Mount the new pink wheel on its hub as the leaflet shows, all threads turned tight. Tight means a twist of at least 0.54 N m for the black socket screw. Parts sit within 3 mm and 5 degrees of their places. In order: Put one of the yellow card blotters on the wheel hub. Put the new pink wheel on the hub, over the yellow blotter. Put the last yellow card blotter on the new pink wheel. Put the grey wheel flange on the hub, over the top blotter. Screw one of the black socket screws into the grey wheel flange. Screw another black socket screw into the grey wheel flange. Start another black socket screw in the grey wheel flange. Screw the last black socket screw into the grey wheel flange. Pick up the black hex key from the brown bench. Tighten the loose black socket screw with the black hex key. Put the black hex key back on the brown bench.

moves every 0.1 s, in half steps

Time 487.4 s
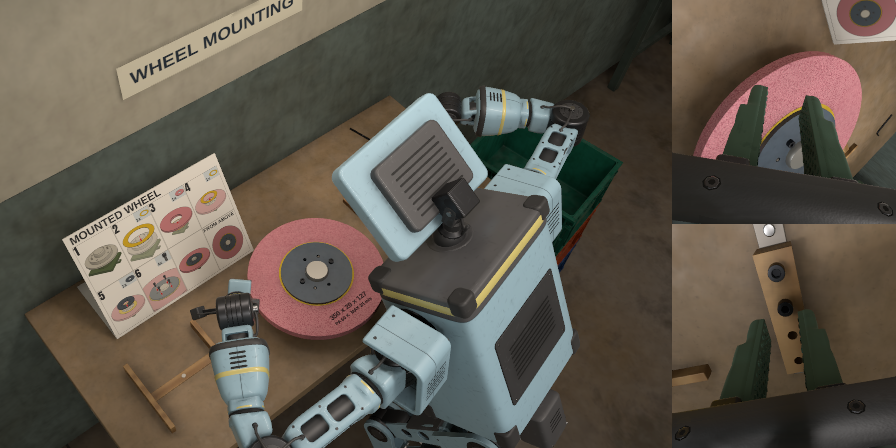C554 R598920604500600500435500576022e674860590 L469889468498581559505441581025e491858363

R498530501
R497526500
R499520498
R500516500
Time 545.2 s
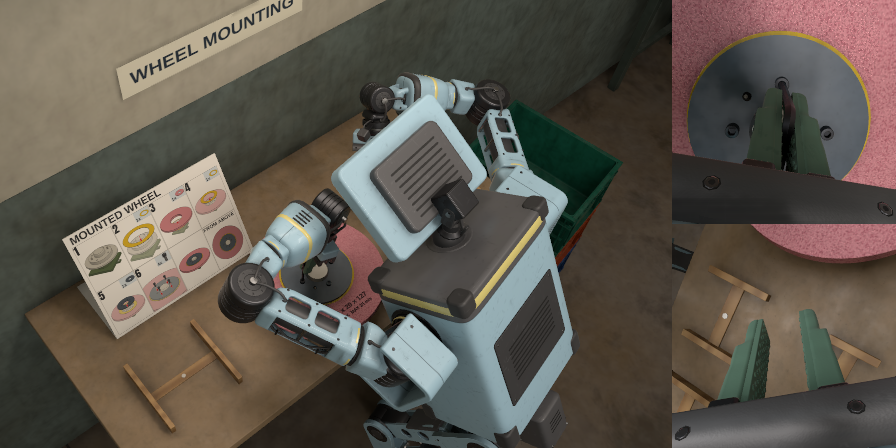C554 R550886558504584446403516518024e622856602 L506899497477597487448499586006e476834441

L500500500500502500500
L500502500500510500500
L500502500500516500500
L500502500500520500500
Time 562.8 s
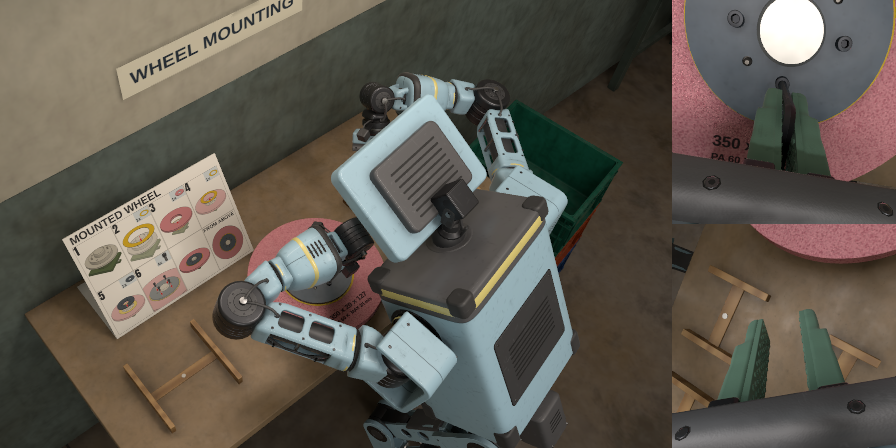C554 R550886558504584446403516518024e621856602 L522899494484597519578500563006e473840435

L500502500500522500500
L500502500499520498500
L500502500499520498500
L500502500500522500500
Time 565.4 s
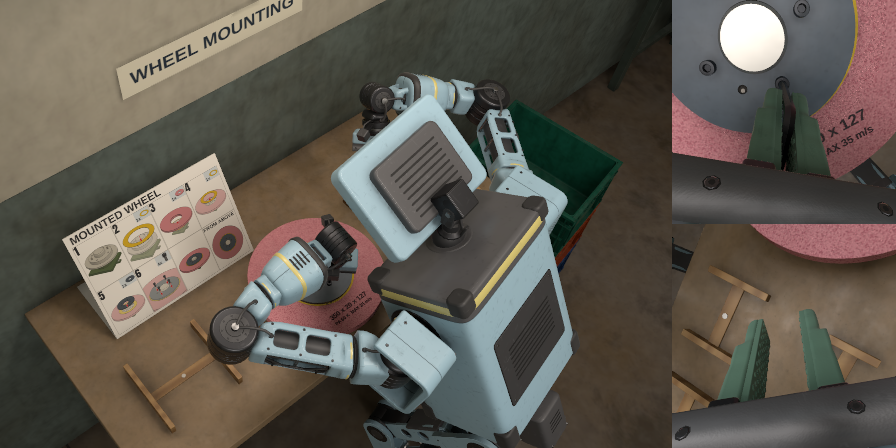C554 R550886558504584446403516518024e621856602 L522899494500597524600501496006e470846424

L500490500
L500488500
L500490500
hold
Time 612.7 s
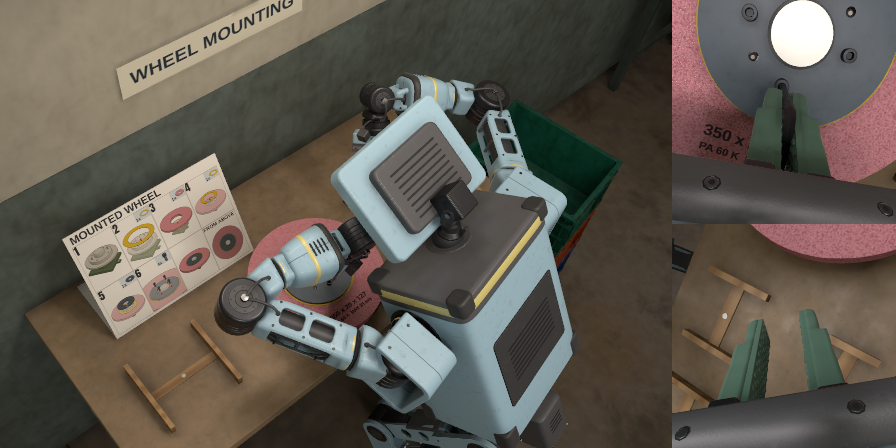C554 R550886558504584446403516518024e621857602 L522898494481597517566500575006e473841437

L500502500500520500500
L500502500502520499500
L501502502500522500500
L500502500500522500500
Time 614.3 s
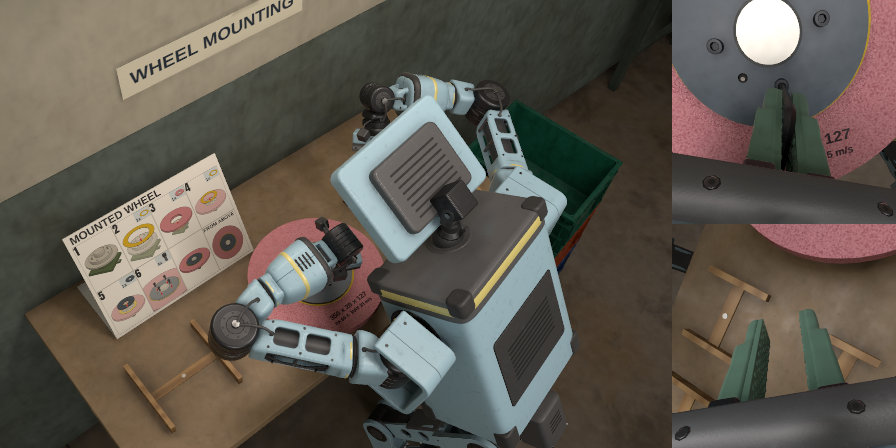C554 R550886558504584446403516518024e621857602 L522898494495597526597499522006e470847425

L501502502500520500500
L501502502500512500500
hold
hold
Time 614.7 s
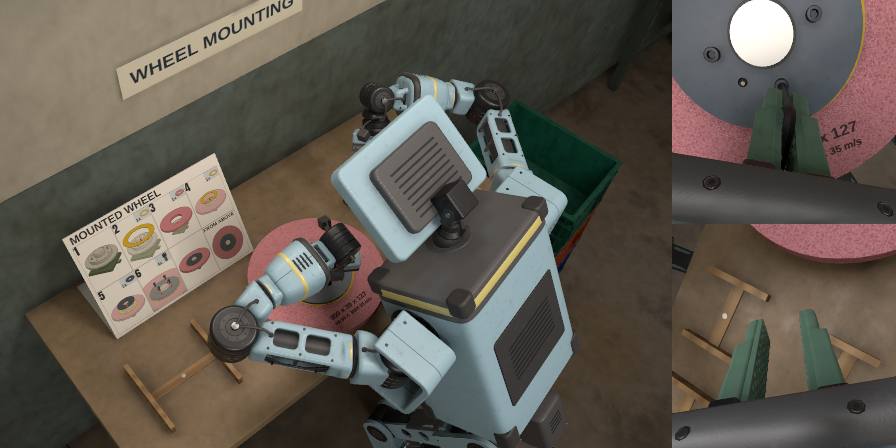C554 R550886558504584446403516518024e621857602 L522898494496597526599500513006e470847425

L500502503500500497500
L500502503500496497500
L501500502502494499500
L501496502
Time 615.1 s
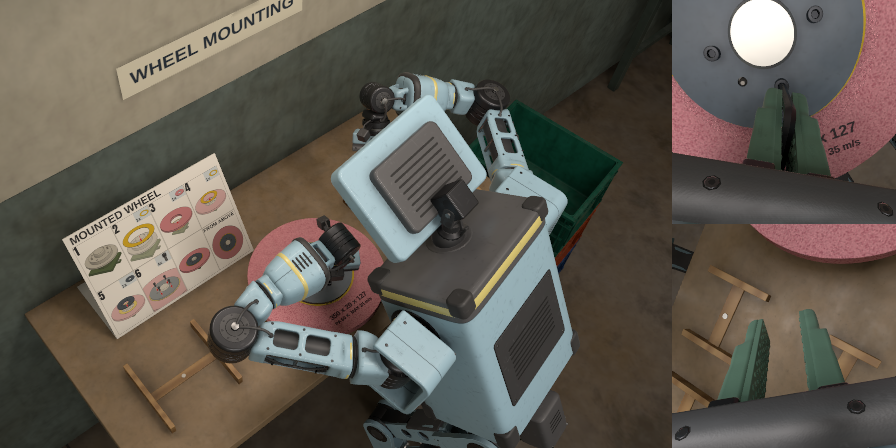C554 R550886558504584446403516518024e621857602 L521898494497597525599499515006e470847425

L501492502
L501488502
L501488502
hold
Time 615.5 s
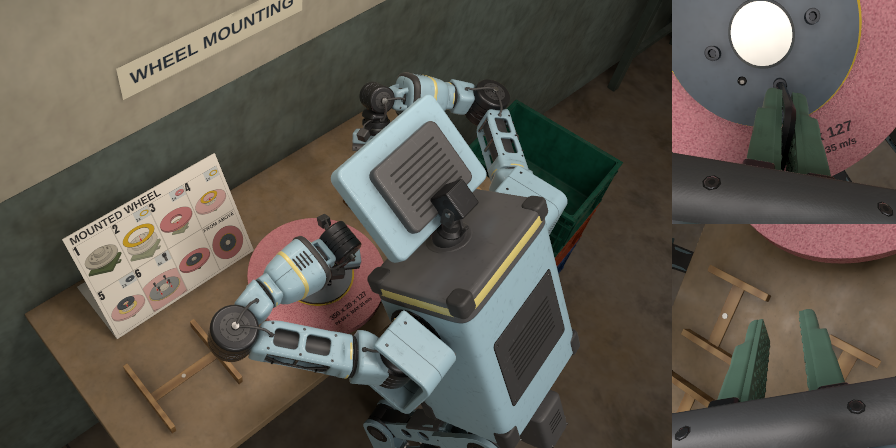C554 R550886558504584446403516518024e621857602 L522896494497597526599499515006e470846425

hold
hold
L495496504500492500500
L491494508500484500500
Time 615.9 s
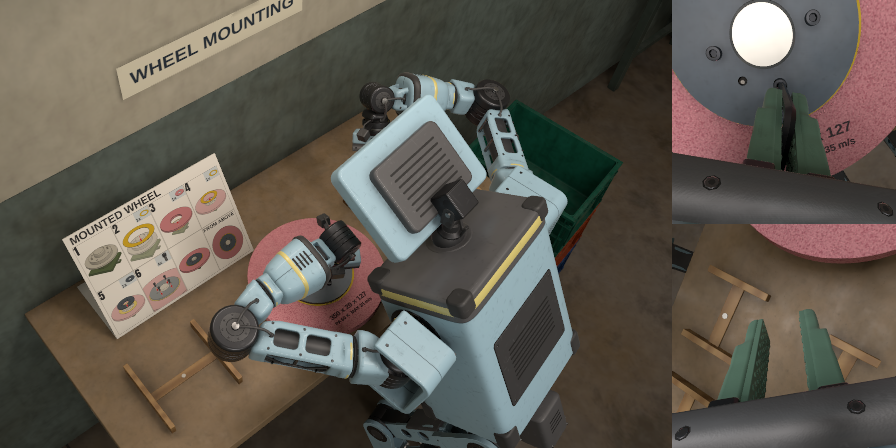C554 R550886558504584446403516518024e621857602 L521896494496597526598499518006e470846425

L488494510501474502500
L485498513501466502500e505484515
L483500514501464502500
L483500514501464502500
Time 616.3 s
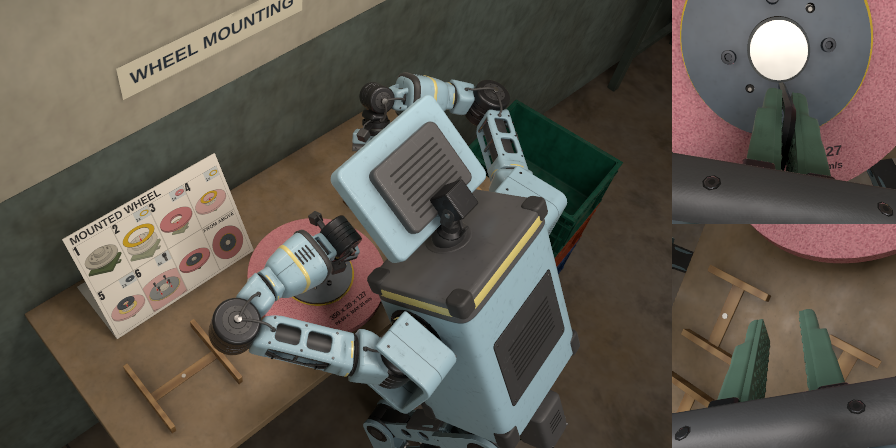C554 R550886558504584446403516518024e621857602 L518895497490596525592499540006e471843427

L483498514501462502500
L483498514501462502500
L485500513501464502500
L485500510501464502500
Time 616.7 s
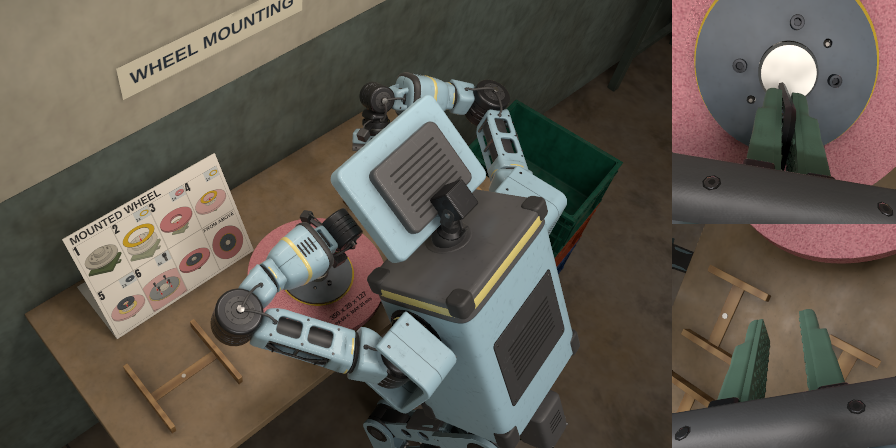C554 R550886558504584446403516518024e621857602 L515895500482596522577500563006e472842432

L487500509501462502500
L492500507503462503500e510482523
L495500507501462504500e507482523
L495498507500464503500
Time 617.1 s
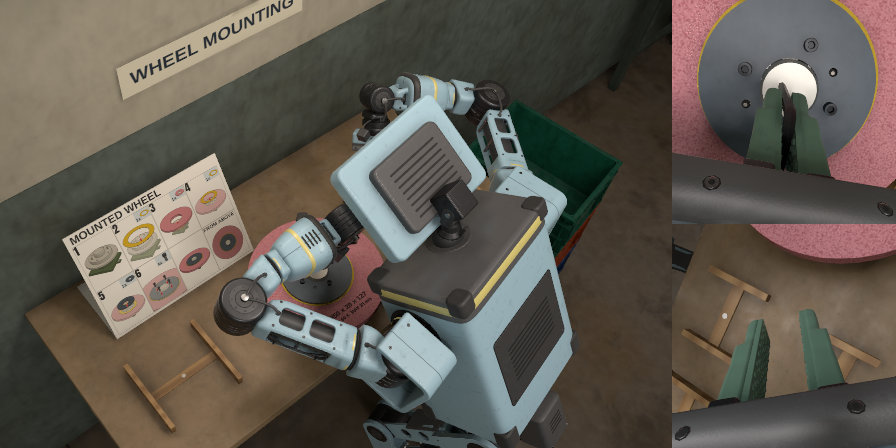C554 R550886558504584446403516518024e621857602 L513895502475595517556500583006e473839437

L495500504501464502500
L496500501501462502500
L499500498501462502500
L503500500500464503500
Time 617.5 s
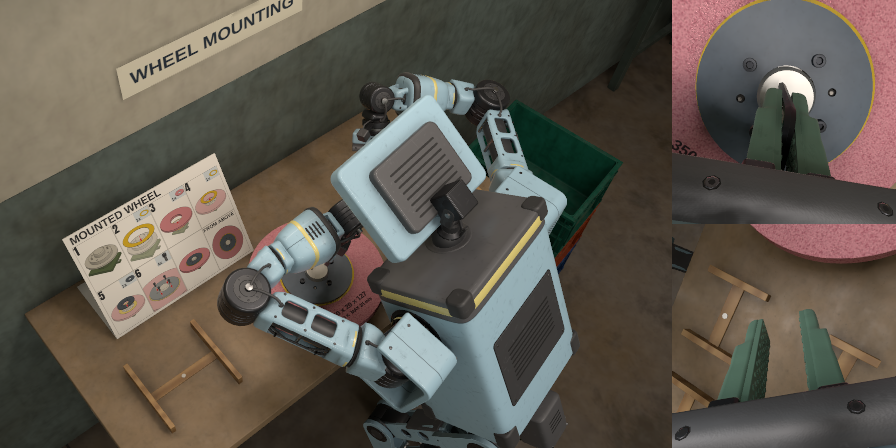C554 R550886558504584446403516518024e621857602 L512895502470595510531500595006e475838442

L504500499500464503500
L506500498500462503500
L506500495501462502500
L508502493500464503500e510486518
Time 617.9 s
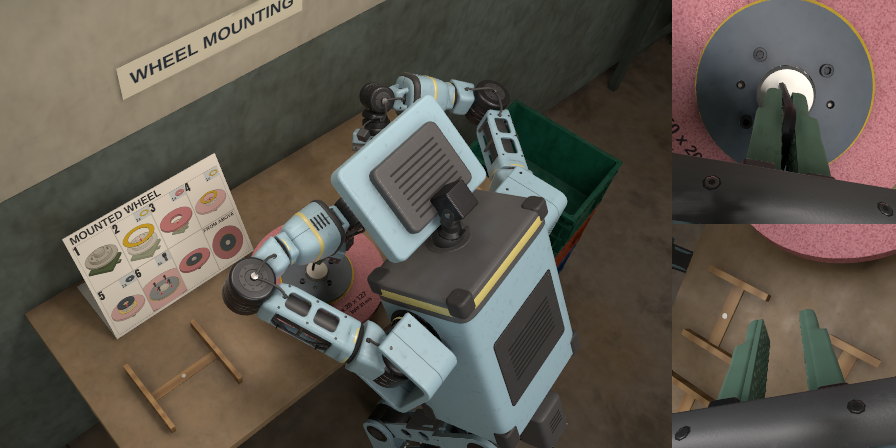C554 R550886558504584446403516518024e621857602 L513895502467594501503500600006e477837447

L512502492500464503500
L513500491500462503500
L513500491498462501500e516472515
L515502490498462501500e519462513
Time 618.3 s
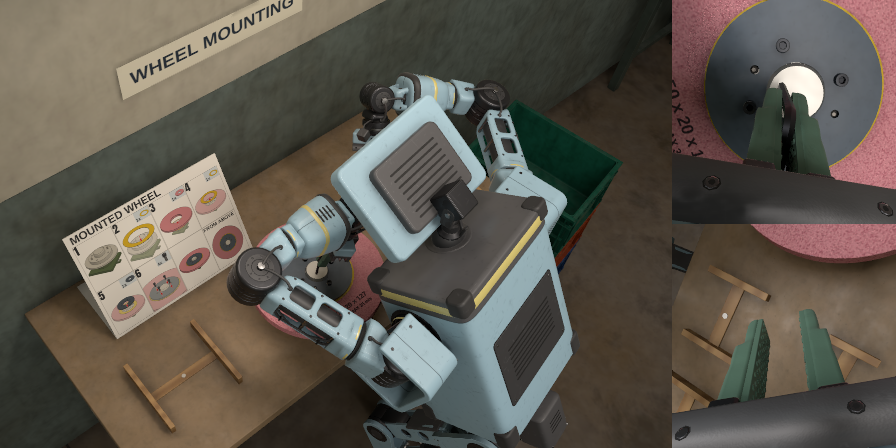C554 R550886558504584446403516518024e621857602 L516895500467594491475501597006e480833451

L518502487500462503500
L519502486500464503500
L518500487501464502500
L516500488500466500500
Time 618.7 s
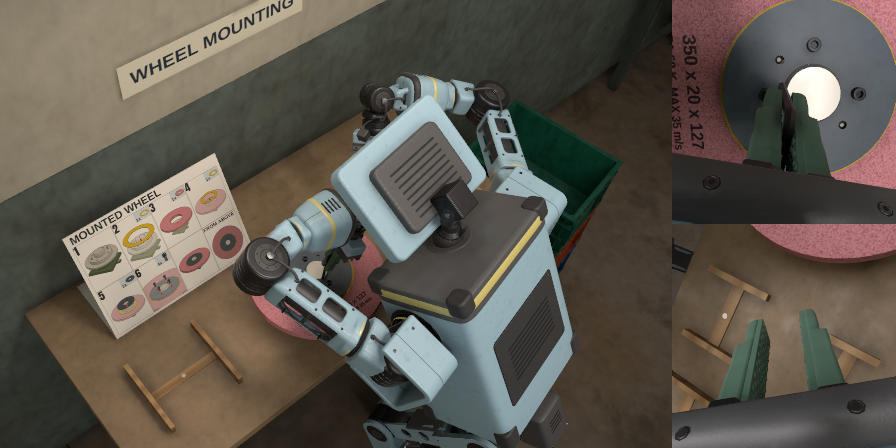C554 R550886558504584446403516518024e621857602 L520896497469593482449500586006e483830454

L513500491498472501500
L510502494498480501500
L506502498500490500500
L502500499
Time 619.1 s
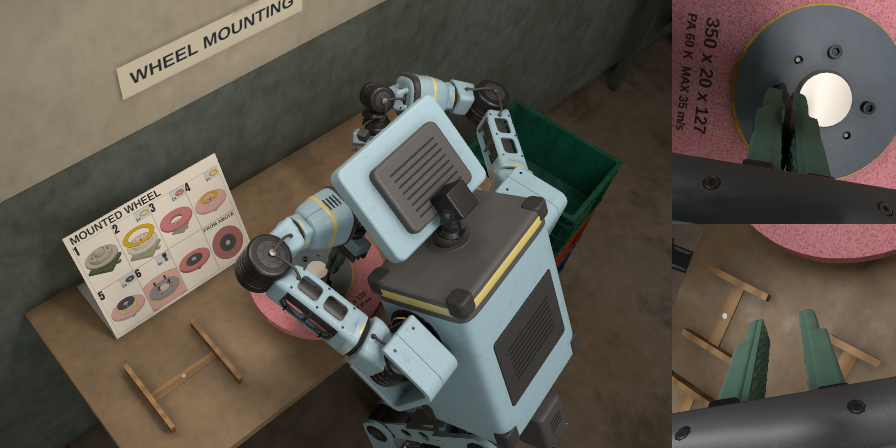C554 R550886558504584446403516518024e621857602 L522896496472593477436500577006e484830456

hold
hold
hold
L503502500
L503504500
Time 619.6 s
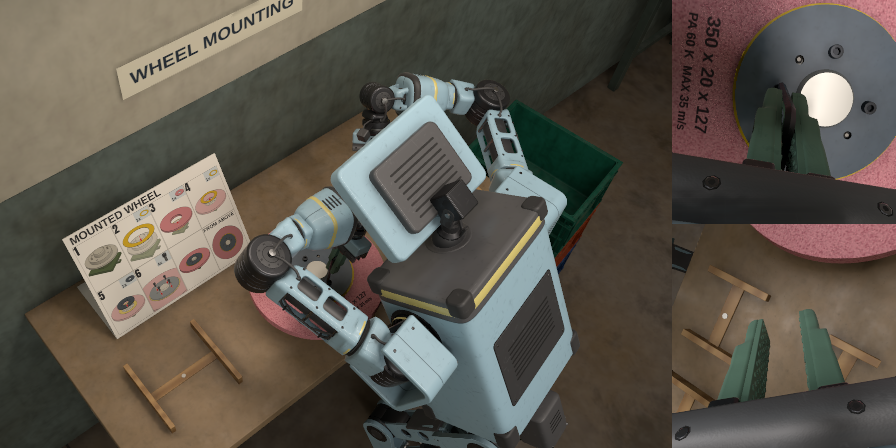C554 R550886558504584446403516518024e621857602 L522896495472593477436500577006e484830456

L504506499501502502500
L503506500
L500506500500500500500
L498506501
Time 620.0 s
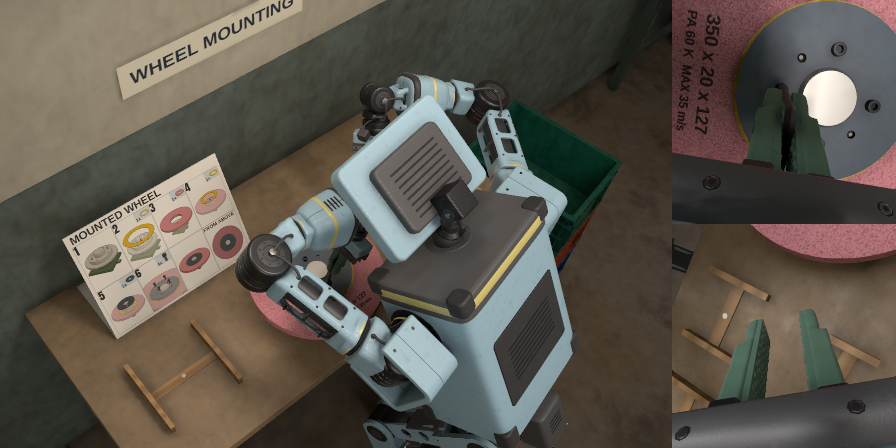C554 R550886558504584446403516518024e621857602 L523897495472593477437500578006e484830456

L500500500
hold
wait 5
L498500501
L500502503
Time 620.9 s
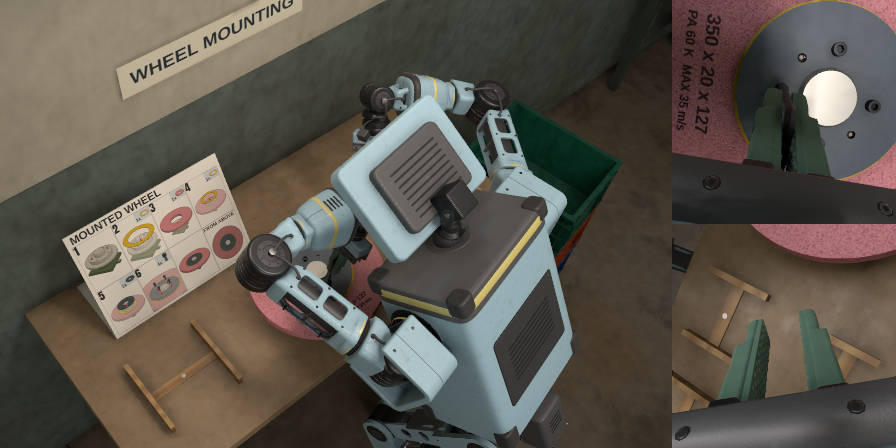C554 R550886558504584446403516518024e621857602 L523897496472593477437500577006e484830456

L503504503
L503504503
L503504503
L503504503
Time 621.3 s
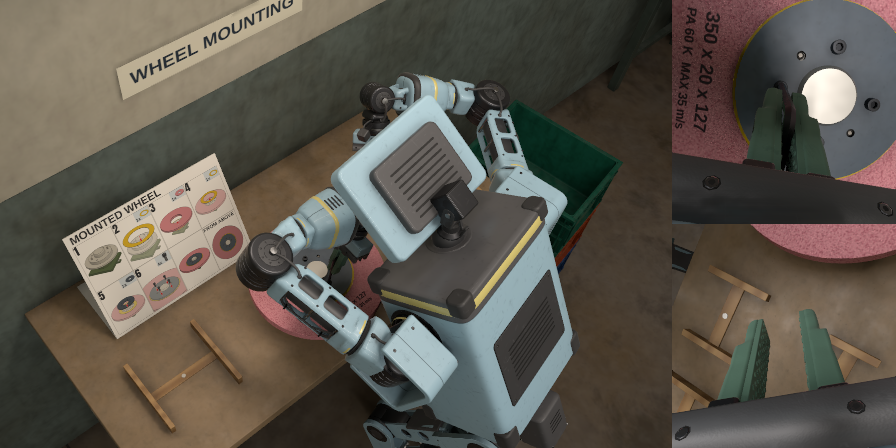C554 R550886558504584446403516518024e621857602 L523897496471593477437500577006e484830457

L505504503502500499500
hold
L501502502505500496500
L500502500508500491500
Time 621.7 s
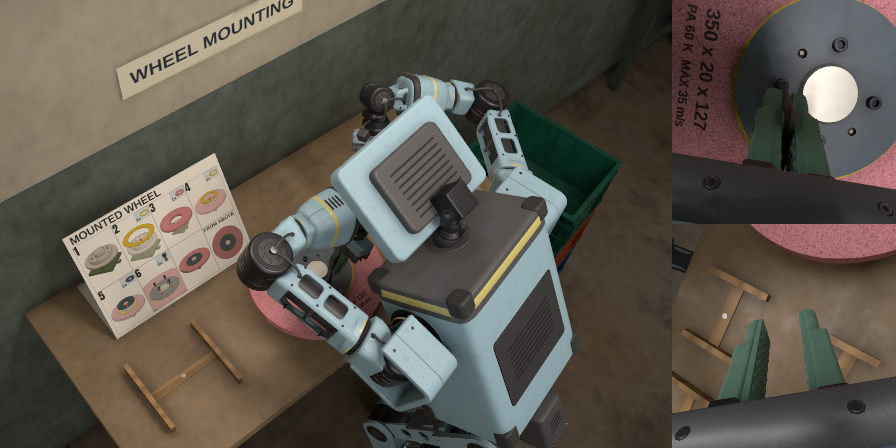C554 R550886558504584446403516518024e621857602 L523898496472593478436499577006e484831457

L499502498511500488500
L497502497511500488500
L497502497508500491500
L499502498
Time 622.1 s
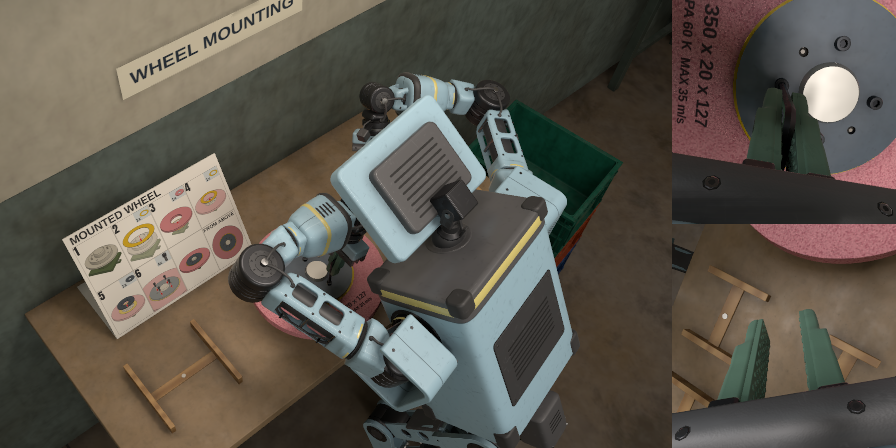C554 R550886558504584446403516518024e621857602 L522898495479596484436499577006e480832451

L499502498
hold
L500500500
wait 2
L500500500500506500500
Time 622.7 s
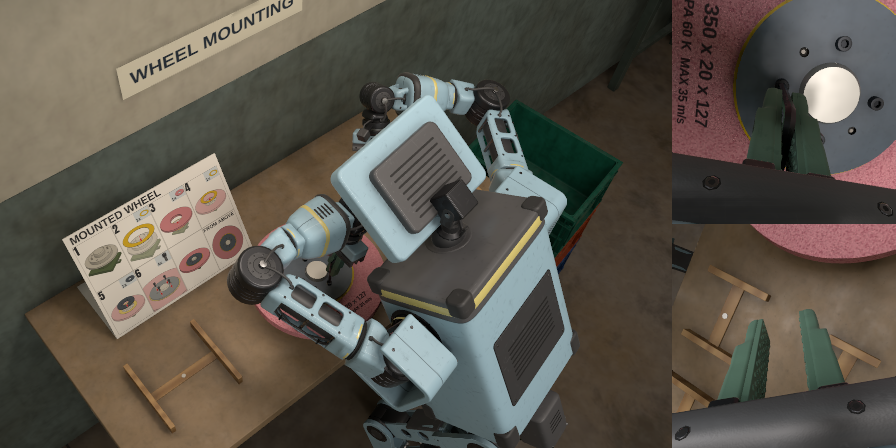C554 R550886558504584446403516518024e621857602 L522898495480597484436499577006e480833451

L500502500500516500500
L500502500500520500500
L500502500500520500500
L500502500500520500500
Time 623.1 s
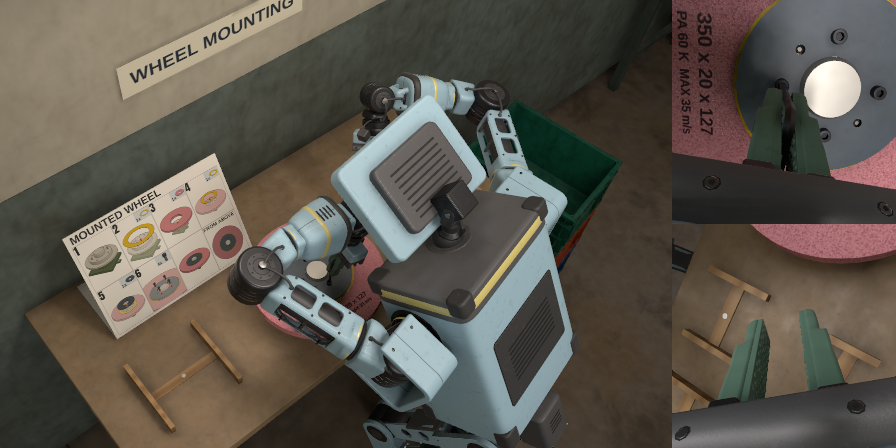C554 R550886558504584446403516518024e621857602 L522898495477597487447499585006e480833450

L500502500500520500500
L500502500500522500500
L500502500500522500500
L498502501499520498500
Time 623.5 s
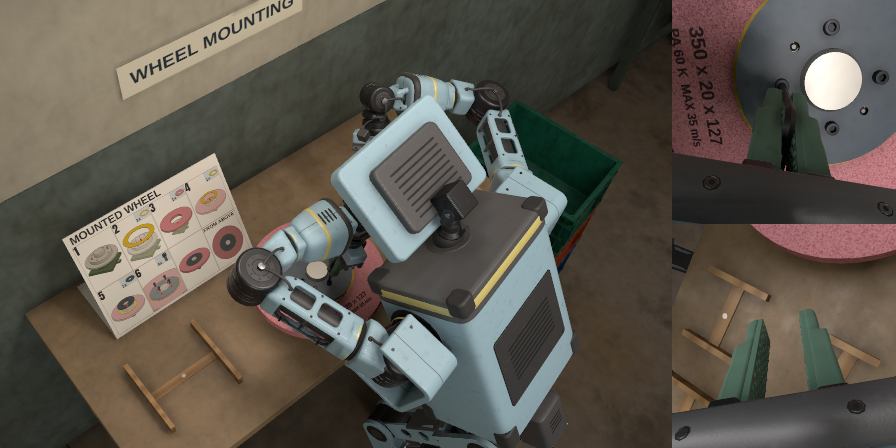C554 R550886558504584446403516518024e621857602 L523898495475596490461499592006e479834450

L498502501499520498500
L500502500500522500500
L500502500501522502500
L499500498502520499500
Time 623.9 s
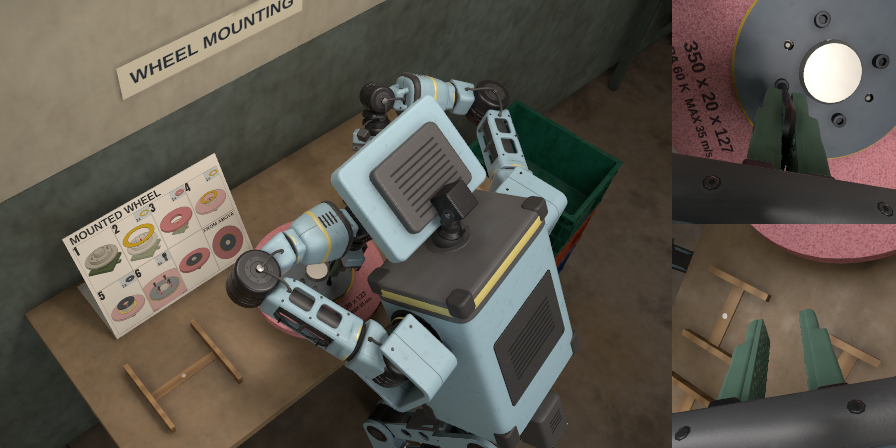C554 R550886558504584446403516518024e621857602 L523898495474596494476500597006e479834449

L499502498502520499500e498500491
L500502500500520500500
L500502500498520501500
L500502500500522500500
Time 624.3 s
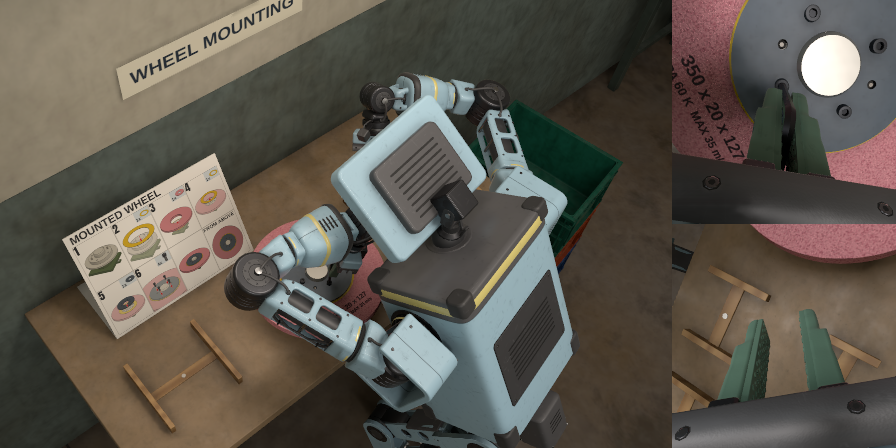C554 R550886558504584446403516518024e621857602 L523898495474596498489499599006e478834448

L500502500500522500500
L500502500500520500500
L500502500500520500500
L500502500500522500500
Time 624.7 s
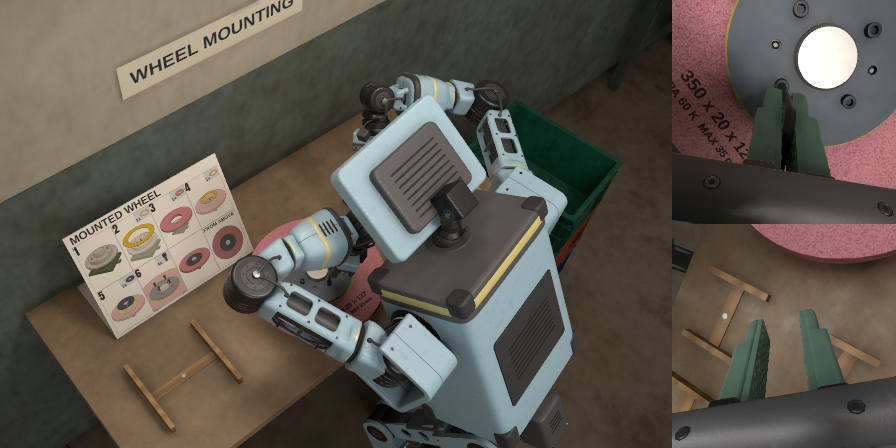C554 R550886558504584446403516518024e621857602 L523898495473596502507500600006e477835446

L500502500500522500500
L500502500500520500500
L498500501499520498500
L498500501499520498500e495500488
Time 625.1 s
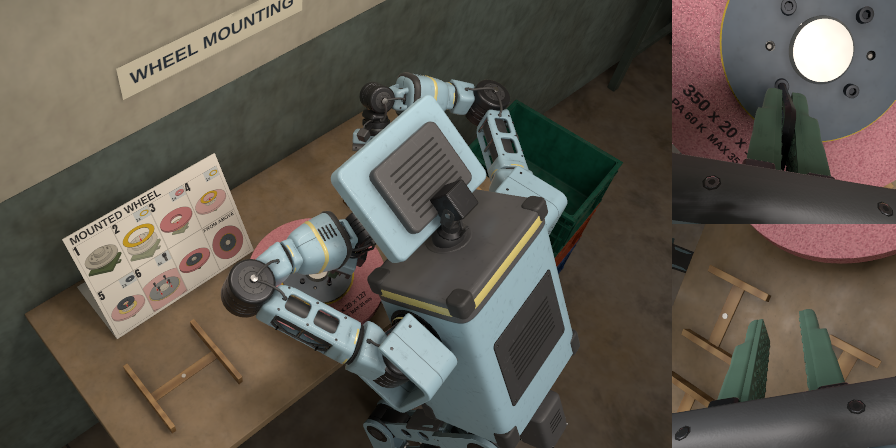C554 R550886558504584446403516518024e621857602 L523898495474596506522500597006e476836445

L500500500502520499500
L499502498503522500500
L500500500500522500500
L500500500500520500500
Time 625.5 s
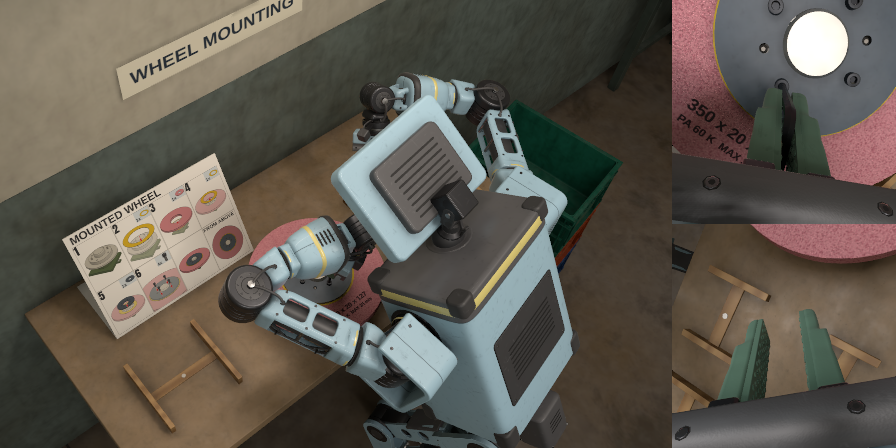C554 R550886558504584446403516518024e621857602 L522898494476597510538499593006e475837442

L500500500500520500500
L500500500500520500500
L500500500500520500500
L500500500500522500500
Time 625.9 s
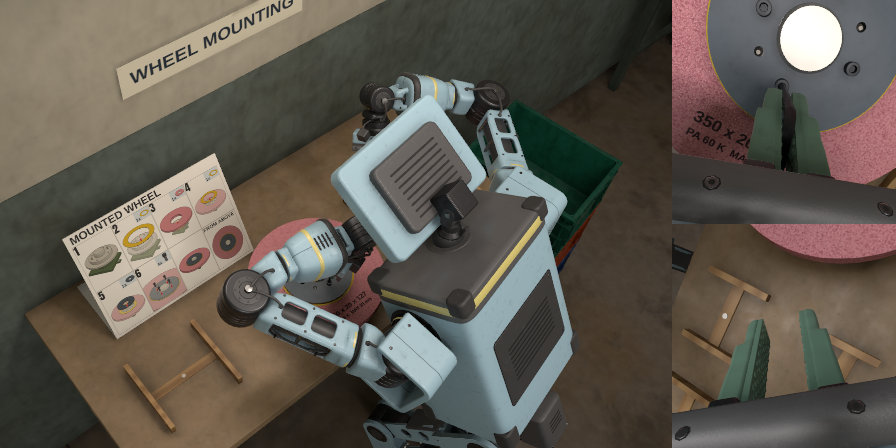C554 R550886558504584446403516518024e621857602 L522898494478596514551500586006e474838440

L500500500500522500500
L500500500500520500500e497500487
L500500500500520500500
L500500500500520500500
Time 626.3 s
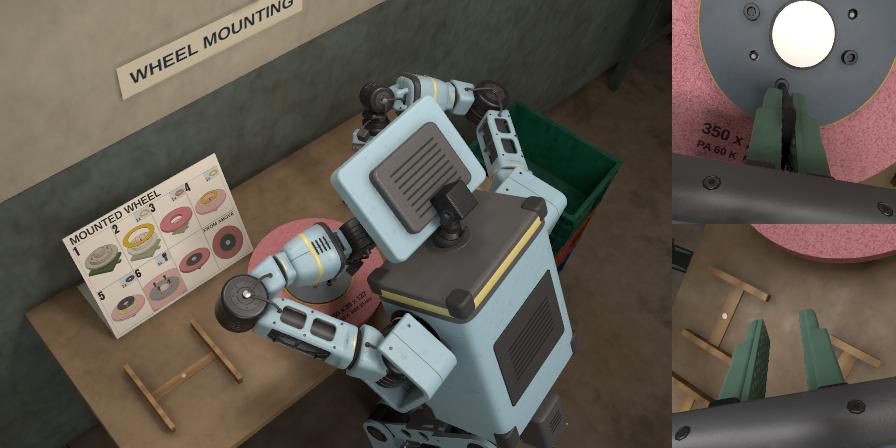C554 R550886558504584446403516518024e621857602 L522898494480596517564500577006e474839437

L500500500502520499500
L500500500502520499500
L500500500500522500500
L500500500500522500500
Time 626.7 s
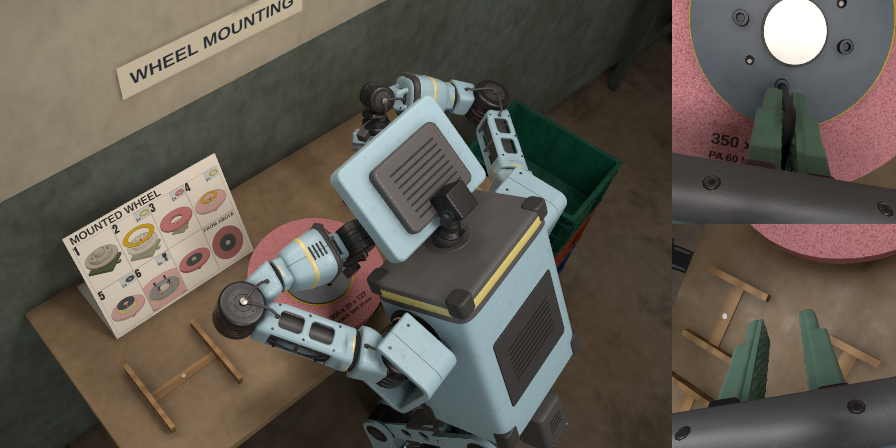C554 R550886558504584446403516518024e621857602 L522898494483596520575500566006e473840434

L501500502500520500500
L501500502500520500500
L501500502500520500500e495500485
L500500500502522499500
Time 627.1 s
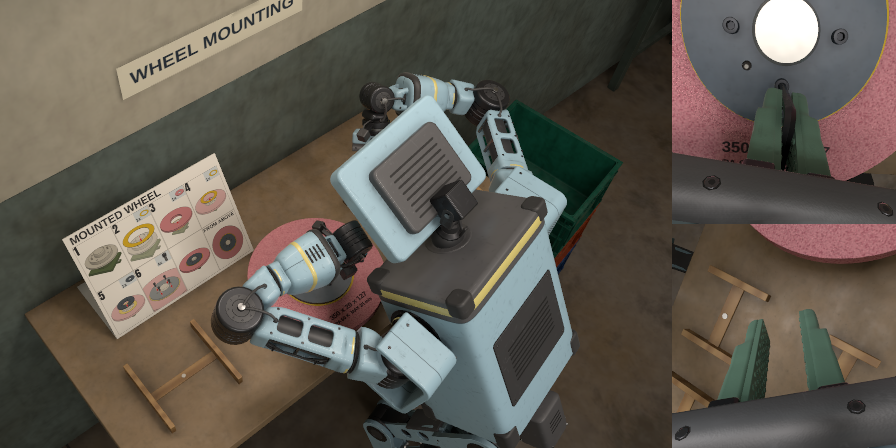C554 R550886558504584446403516518024e621857602 L522898494486596522585500553006e472841432

L500500500502522499500
L500500500502514499500
hold
hold
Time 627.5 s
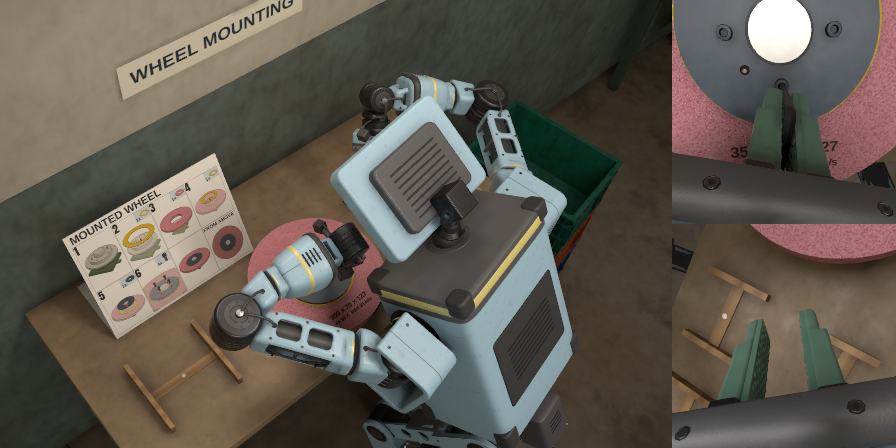C554 R550886558504584446403516518024e621857602 L522898494488596524590500544006e471842429

hold
L500500503499498498500
L500498503499496498500
L501494502500496500500
L501490502
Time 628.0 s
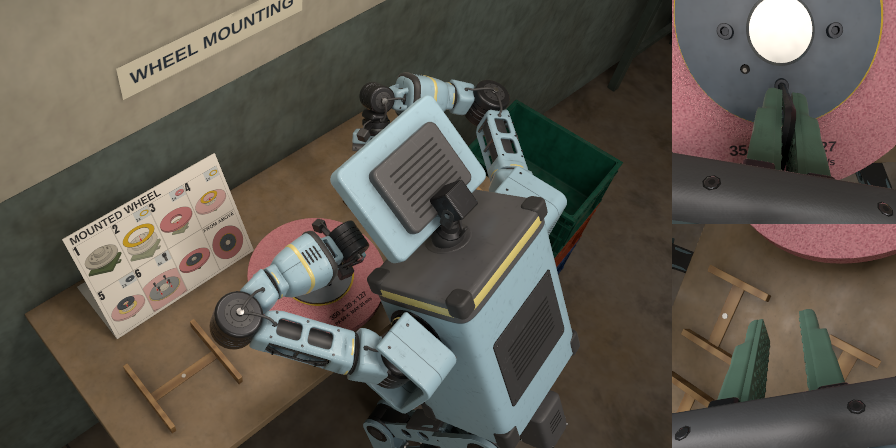C554 R550886558504584446403516518024e621857602 L522898494488597523589500546006e472842430

L501488502
L501490502
hold
hold
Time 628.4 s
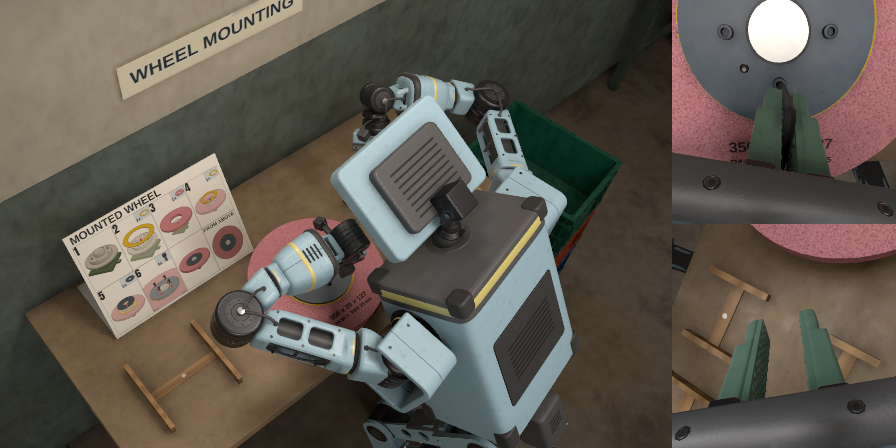C554 R550886558504584446403516518024e621857602 L522896494488597523589500546006e472841430

L494496502500492500500
L491494505501484502500
L488496510501476502500
L485498513501468502500
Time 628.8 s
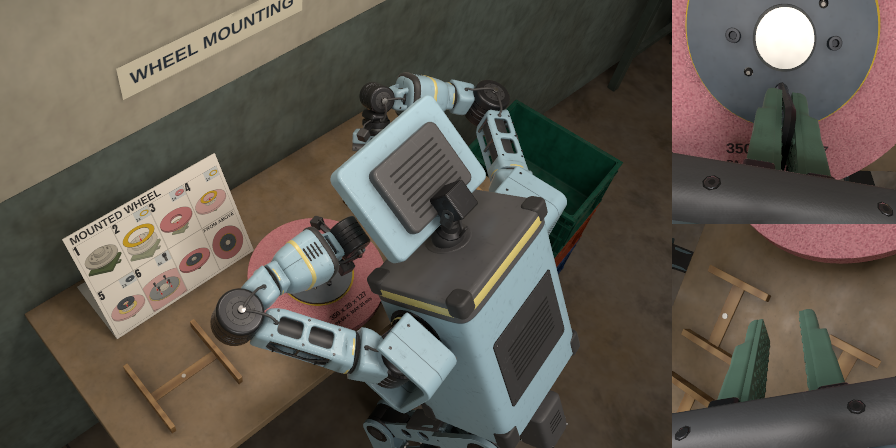C554 R550886558504584446403516518024e621857602 L520895495485596522583500556006e472840431

L482500516501464502500e506484516
L481500514501462502500e507486518
L482498513501462502500
L482498513501462502500
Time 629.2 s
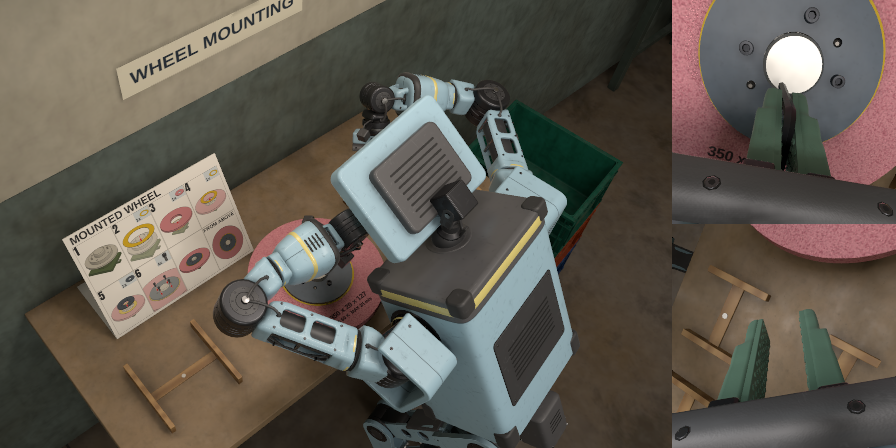C554 R550886558504584446403516518024e621857602 L516895498479596518564500577006e473838435

L484500512501462502500
L487500509503464503500
L489500509501464504500
L492500509500462503500
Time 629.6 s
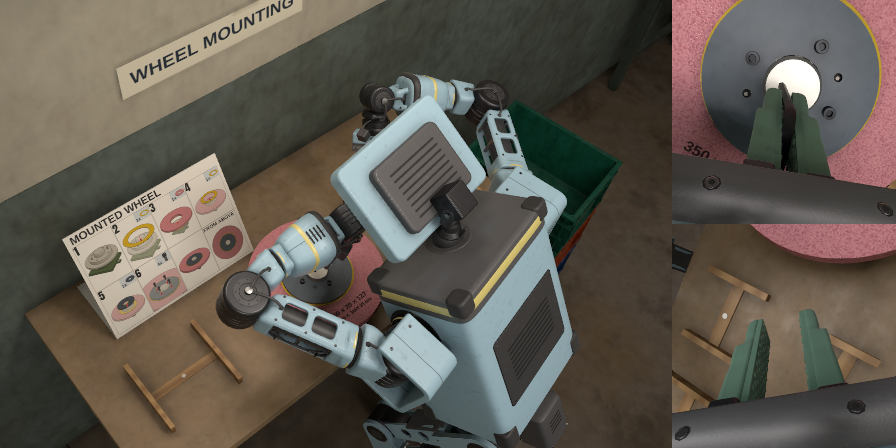C554 R550886558504584446403516518024e621857602 L513895501473595512541500591006e475837439

L492500507501462502500
L493500504501464502500e509488516
L494500502501464502500
L498500501500462503500
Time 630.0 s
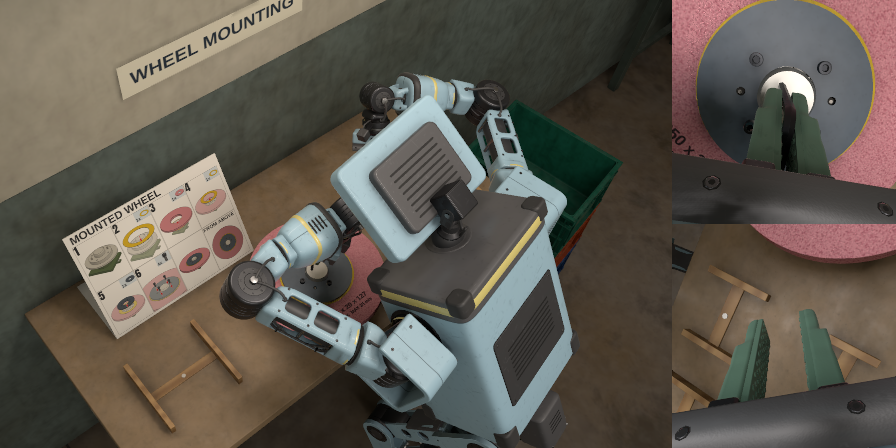C554 R550886558504584446403516518024e621857602 L512895502470595505513499599006e477835443

L500500500500462503500
L503500500500464503500
L503500497500464500500
L505500496501462502500
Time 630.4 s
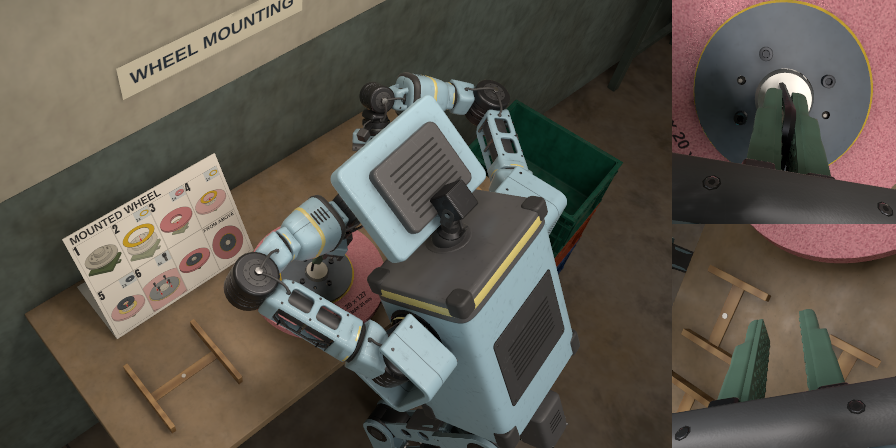C554 R550886558504584446403516518024e621857602 L512895502468595496485500599006e478834448

L506502495500462503500
L509502495498464501500e512488516
L510500494498464501500e510490515
L513500491500462503500e508492512
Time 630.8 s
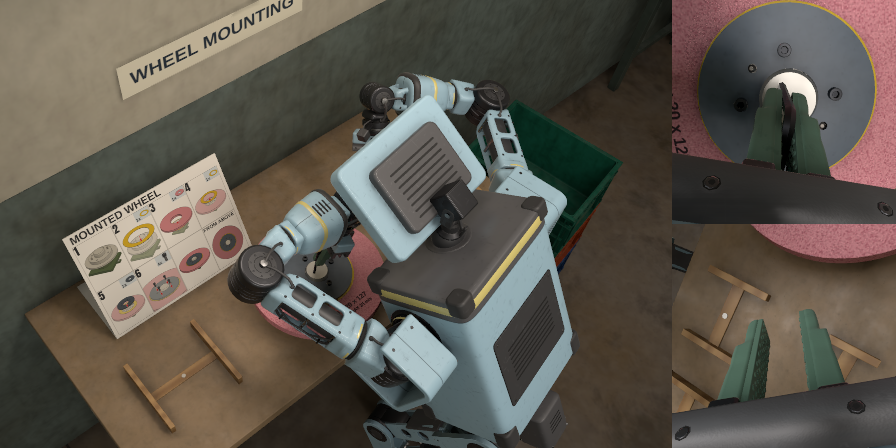C554 R550886558504584446403516518024e621857602 L514895500470594486458500591006e480832451

L515502490498462501500
L515502490498462501500
L516500488498464501500
L518500487498464501500
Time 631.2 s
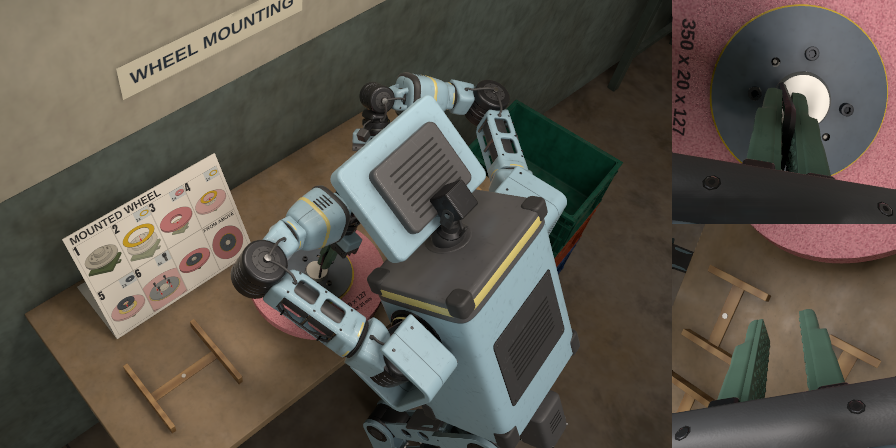C554 R550886558504584446403516518024e621857602 L517896498474594477434500575006e482832454

L519502489498464501500
L518502490500466503500
L513502491501472502500
L509500492500480500500
